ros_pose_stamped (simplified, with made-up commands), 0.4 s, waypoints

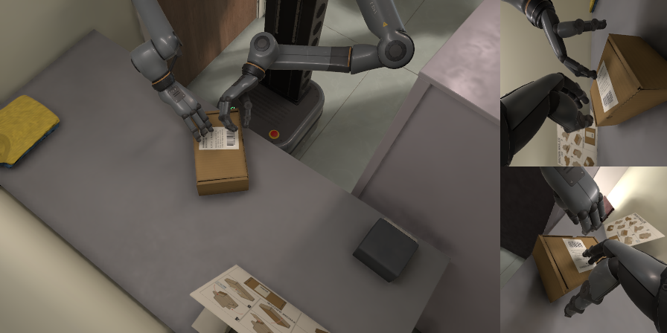R 569 81 103, -2 13 -99, 16 98 13, 96, tips 17 -13 122, 29 106 123, 6 100 126, -18 107 121. L 523 208 138, 51 57 -65, -83 53 -18, 24, tips 17 -26 123, 25 -67 125, 6 -67 125, -14 -67 121. Base. Camera 1022 601 1146, -37 -26 -89, -59 81 1
right_pose: {position: {x: 0.5692, y: 0.0814, z: 0.1026}, orientation: {x: -0.080, y: -0.994, z: -0.066, w: 0.016}}
right_gripper: {position: 0.0960}
right_thumb: {thumb_x: 0.0171, thumb_y: -0.0135, thumb_z: 0.1216}
right_index: {index_x: 0.0291, index_y: 0.1062, index_z: 0.1234}
right_middle: {middle_x: 0.0056, middle_y: 0.0998, middle_z: 0.1259}
right_ring: {ring_x: -0.0180, ring_y: 0.1070, ring_z: 0.1212}
left_pose: {position: {x: 0.5227, y: 0.2080, z: 0.1378}, orientation: {x: -0.467, y: 0.779, z: 0.124, w: 0.399}}
left_gripper: {position: 0.0240}
left_thumb: {thumb_x: 0.0170, thumb_y: -0.0264, thumb_z: 0.1234}
left_index: {index_x: 0.0253, index_y: -0.0671, index_z: 0.1247}
left_middle: {middle_x: 0.0056, middle_y: -0.0668, middle_z: 0.1246}
left_ring: {ring_x: -0.0144, ring_y: -0.0674, ring_z: 0.1212}
base: {forward: 0.0000, left: 0.0000, turn_left: 0.000}

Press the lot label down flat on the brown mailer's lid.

right_pose: {position: {x: 0.5294, y: 0.0656, z: 0.1073}, orientation: {x: -0.188, y: -0.979, z: -0.078, w: 0.010}}
right_thumb: {thumb_x: 0.0166, thumb_y: -0.0127, thumb_z: 0.1218}
right_index: {index_x: 0.0293, index_y: 0.1054, index_z: 0.1235}
right_middle: {middle_x: 0.0056, middle_y: 0.1060, middle_z: 0.1250}
right_ring: {ring_x: -0.0181, ring_y: 0.1071, ring_z: 0.1205}
left_pose: {position: {x: 0.5167, y: 0.2072, z: 0.1455}, orientation: {x: -0.505, y: 0.812, z: 0.125, w: 0.265}}
left_gripper: {position: 0.0239}
left_thumb: {thumb_x: 0.0169, thumb_y: -0.0259, thumb_z: 0.1235}
left_index: {index_x: 0.0253, index_y: -0.0665, index_z: 0.1247}
left_middle: {middle_x: 0.0056, middle_y: -0.0662, middle_z: 0.1246}
left_ring: {ring_x: -0.0142, ring_y: -0.0670, ring_z: 0.1214}
base: {forward: 0.0000, left: 0.0000, turn_left: -0.001}
